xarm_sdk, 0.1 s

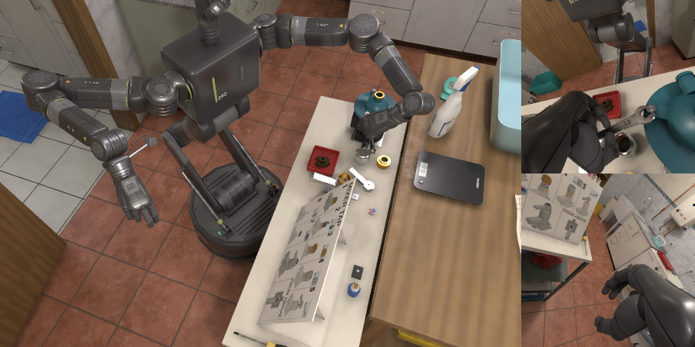R 263 -472 1045, 10 -11 -99, 98 -16 12, 35, tips 15 22 125, 24 72 126, 6 72 125, -10 40 66, -21 39 60. L 475 273 955, -14 18 -97, 69 72 3, 2, tips 18 -34 107, 18 -57 110, 7 -45 63, -10 -43 56, -22 -42 51. Base. Camera 876 -569 1976, -44 37 -82, 69 72 -4
right.set_servo_cartesian([262.7, -471.5, 1045.5, 173.0, 5.4, 79.9])
right.set_gripper_position(313)
right.move_thumb(15.0, 21.7, 124.6)
right.move_index(23.6, 72.1, 125.8)
right.move_middle(6.3, 71.9, 125.1)
right.move_ring(-9.8, 40.1, 66.2)
right.move_little(-21.1, 38.7, 59.7)
left.set_servo_cartesian([474.8, 273.4, 955.1, 177.9, -12.9, 136.6])
left.set_gripper_position(18)
left.move_thumb(18.3, -33.6, 106.8)
left.move_index(18.5, -56.5, 109.9)
left.move_middle(6.7, -44.7, 62.9)
left.move_ring(-9.8, -42.8, 56.4)
left.move_little(-21.6, -41.8, 51.3)
base.move(0.0, 0.0, 0.0)

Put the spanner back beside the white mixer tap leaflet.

right.set_servo_cartesian([262.8, -471.6, 1045.5, 173.0, 5.4, 79.9])
right.set_gripper_position(315)
right.move_thumb(15.2, 21.2, 124.5)
right.move_middle(6.2, 71.2, 125.0)
right.move_ring(-9.8, 40.2, 66.2)
right.move_little(-20.8, 38.6, 59.8)
left.set_servo_cartesian([482.3, 267.7, 960.7, 177.9, -12.8, 136.6])
left.set_gripper_position(0)
left.move_thumb(19.9, -42.2, 102.2)
left.move_index(20.2, -50.5, 105.7)
left.move_middle(6.7, -44.4, 63.2)
left.move_ring(-9.9, -43.0, 56.2)
left.move_little(-21.3, -41.8, 51.2)
base.move(-0.1, -0.1, 0.0)
